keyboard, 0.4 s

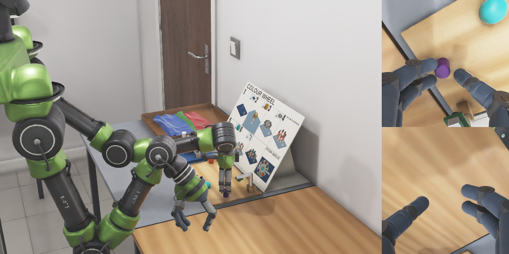R -6 830 1222, 8 100 4, -94 7 32, 40, tips 0 -29 145, 12 27 146, -12 28 147. L 102 927 1591, 0 100 0, 18 0 98, 20, tips 0 19 146, 12 -18 147, -12 -17 147. Base. Camera 972, -1 40 92, 100 2 0

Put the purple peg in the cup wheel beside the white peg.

R> x1 L> d1 f5
